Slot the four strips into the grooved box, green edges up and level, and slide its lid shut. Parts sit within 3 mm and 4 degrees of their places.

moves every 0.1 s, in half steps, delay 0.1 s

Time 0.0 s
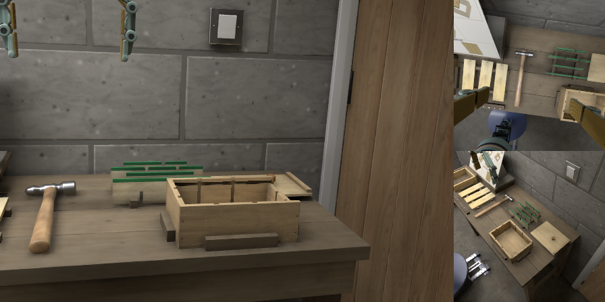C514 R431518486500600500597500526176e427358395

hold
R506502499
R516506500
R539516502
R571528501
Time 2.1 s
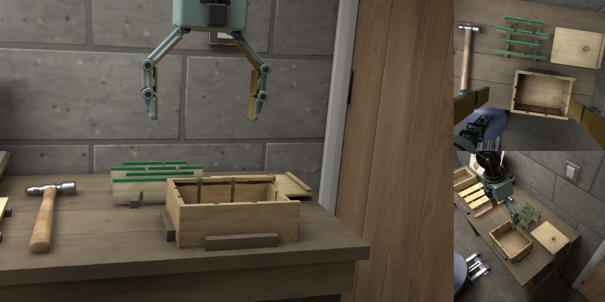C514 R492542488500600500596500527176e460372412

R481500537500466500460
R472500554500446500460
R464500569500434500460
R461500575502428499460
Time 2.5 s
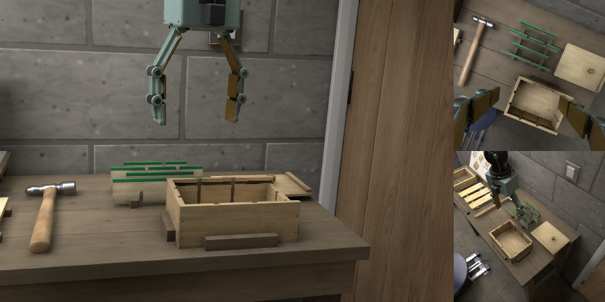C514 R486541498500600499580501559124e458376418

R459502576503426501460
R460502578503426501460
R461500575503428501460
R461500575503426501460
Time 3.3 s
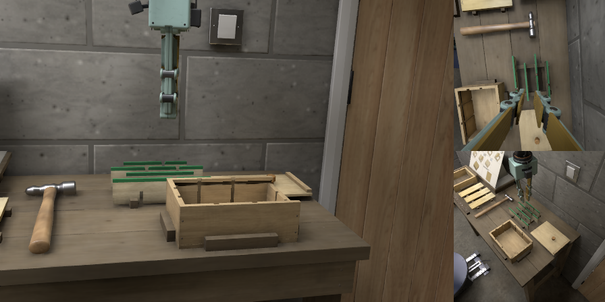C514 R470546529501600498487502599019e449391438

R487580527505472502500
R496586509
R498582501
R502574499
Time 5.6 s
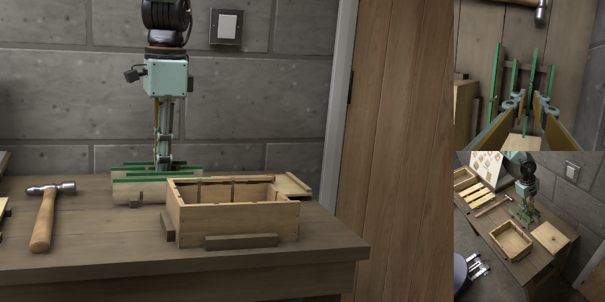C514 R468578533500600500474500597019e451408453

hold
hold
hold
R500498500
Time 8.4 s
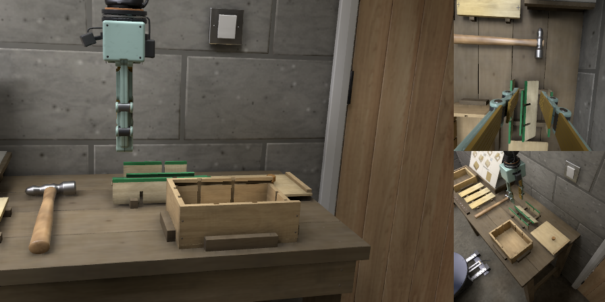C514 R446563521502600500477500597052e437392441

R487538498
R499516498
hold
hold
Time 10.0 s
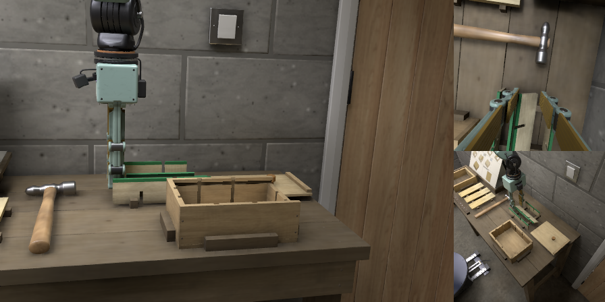C514 R444580523500600499475501597052e437403451

R498482517
R495484516
R496488514
R497494511
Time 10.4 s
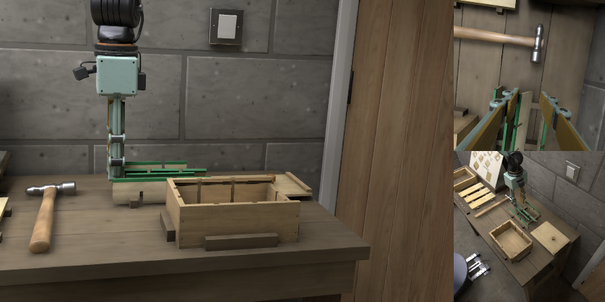C514 R443577526500600499475501597052e436402451

hold
R499502503
hold
hold
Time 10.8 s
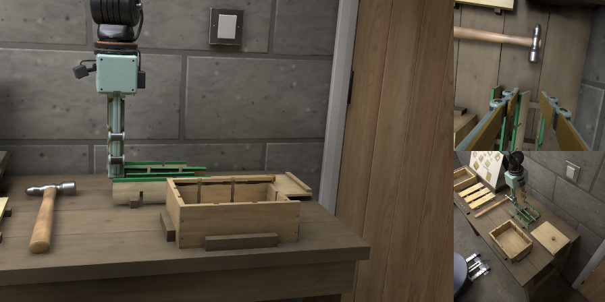C514 R443577527500600500475500597052e436402451

hold
R500500500500500500467
R500502500
hold
R500502500
hold
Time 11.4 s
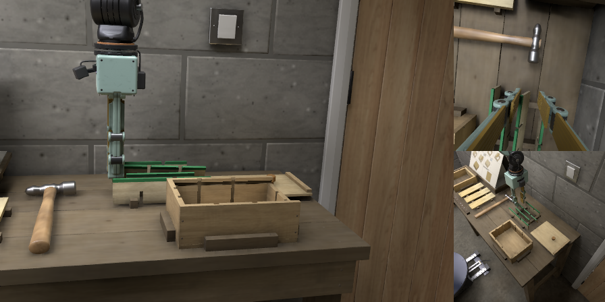C514 R443577527500600500475500597029e436403451

hold
hold
hold
R505500502
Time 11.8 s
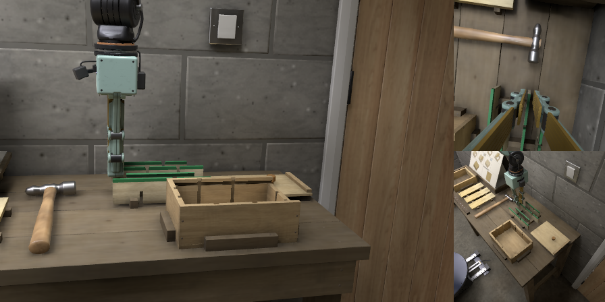C514 R443577527500600500474500597019e436403451

R515500503
R537502510
R556504516
R572504516
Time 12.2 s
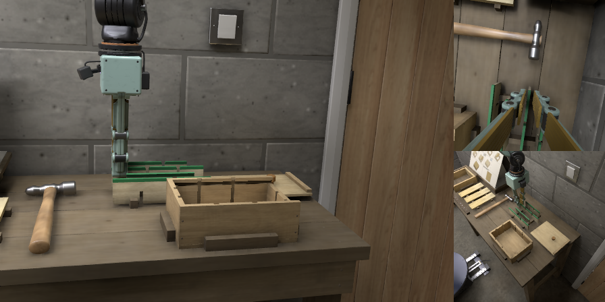C514 R448577528500600500474500597019e440404452

R576504519502500499500
R576502519
R566502517
R544502510
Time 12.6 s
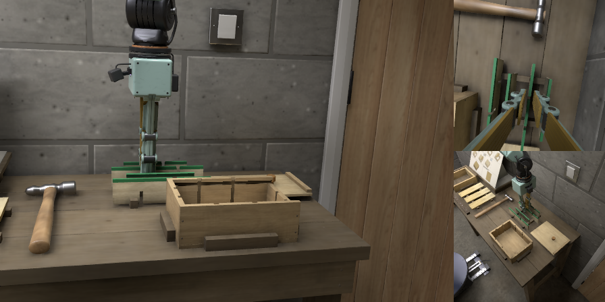C514 R464578532499600500474500597019e450408453

R523502506
hold
R503500501
hold
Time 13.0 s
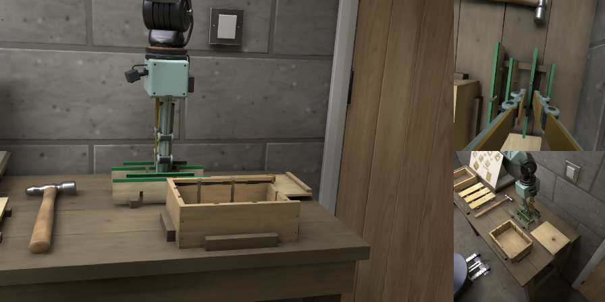C514 R468578533500600500474500597019e452408453

hold
R499500498500500500481
hold
hold
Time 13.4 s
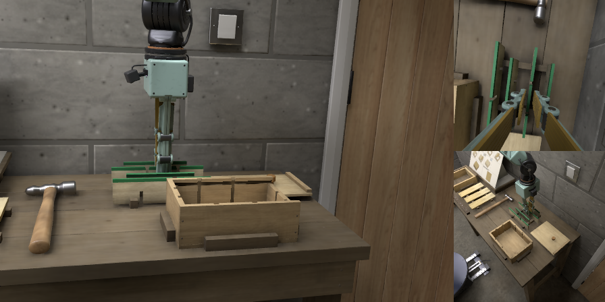C514 R468578533500600500474500597019e451408453

hold
hold
hold
R500498500
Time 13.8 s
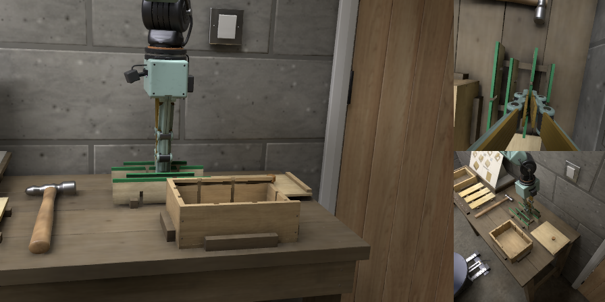C514 R468578533500600500474500597004e451408453

R500488500
R500472500
R500440500
R502412499500504500500
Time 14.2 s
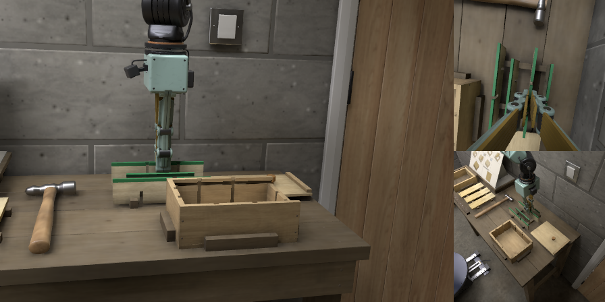C514 R468570533500600501475499597004e451404450

R506404490498514501500
R511420483498528501500
R520454469498550501500
R528478455498570501500
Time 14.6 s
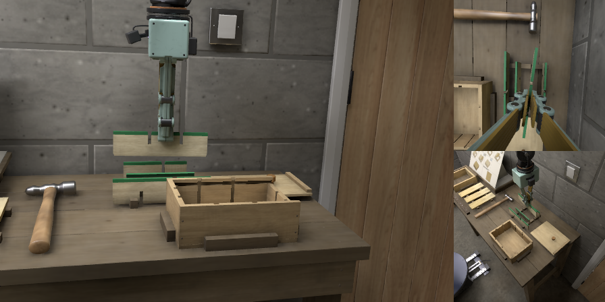C514 R471555528500600501502499600004e451394441

R535496452498578501500
R534500450498580501500
R532500449497580499500
R534500448497578499500
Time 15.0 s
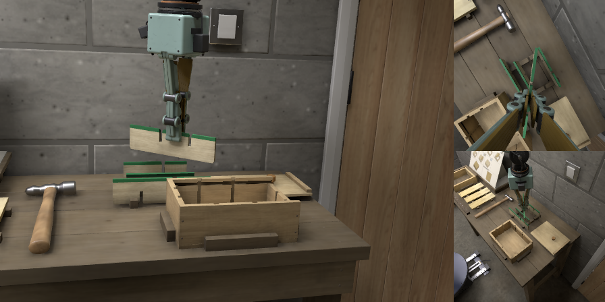C514 R478555519500600501552499585004e455389435

R534500450497578499500
R534500450498580501500
R533498451497580499500
R532498449497580499500
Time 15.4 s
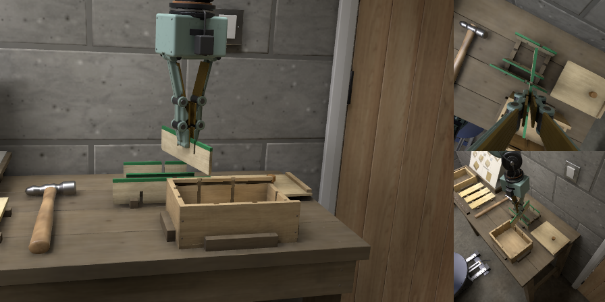C514 R485555508500600501591499541004e459385429

R532502449497580499500
R534500450497580499500
R534498450498580501500
R534498448498580501500
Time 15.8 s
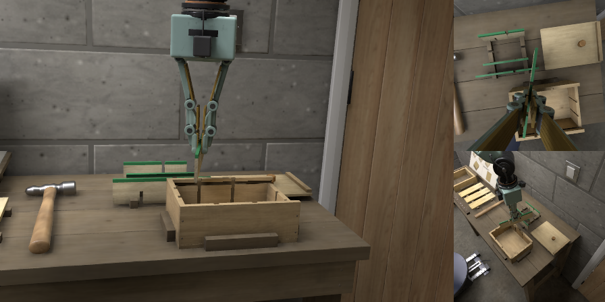C514 R493555496500600501597500476004e463382424

R532500449497580499500
R533500451497580499500
R533502451497580499500
R534504448497578499500
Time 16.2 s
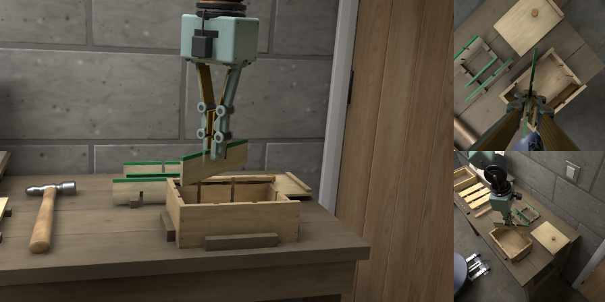C514 R499555487500600500572500430004e468379419

R533512451497576499500
R528518455497570499500
R520514469499550498500
R511506483499528498500
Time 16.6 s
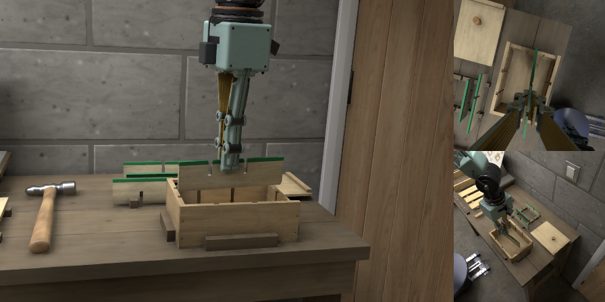C514 R505558478500600500530500405004e472378415

R505500493
hold
hold
R500502500500500500500
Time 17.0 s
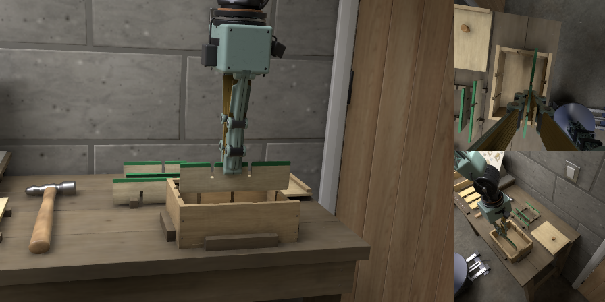C514 R505558477500600499526499403004e472378415

R500504500
R500508500
R500514500
R500518500
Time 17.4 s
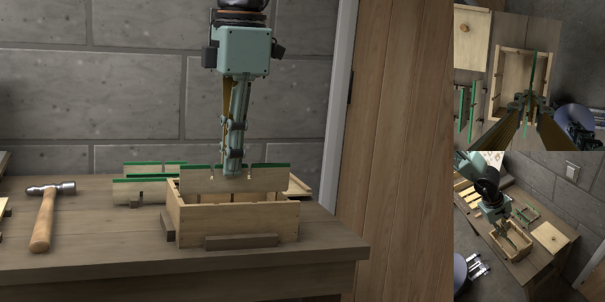C514 R506560477500600499526499403004e473379416

R500522500
R500528500
R501538502
R500546500
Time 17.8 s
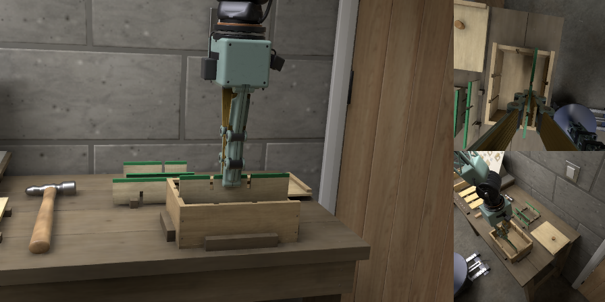C514 R506567477500600499526499403004e475383420

R500548500
R500546500
R500540500
R500526500
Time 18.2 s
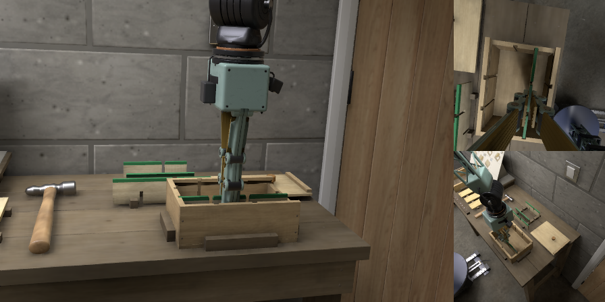C514 R506576477500600499526499403004e478389426

R499514498
hold
R500502500
hold
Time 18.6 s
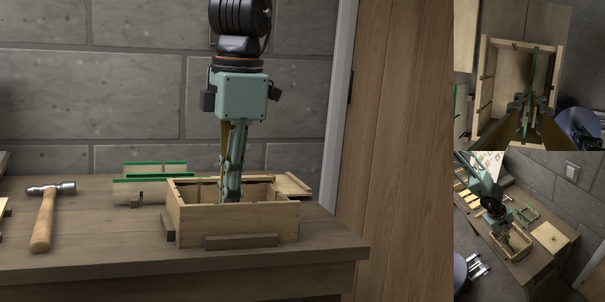C514 R506577477500600500526500403004e479390426

hold
R500500500500500500513
hold
hold
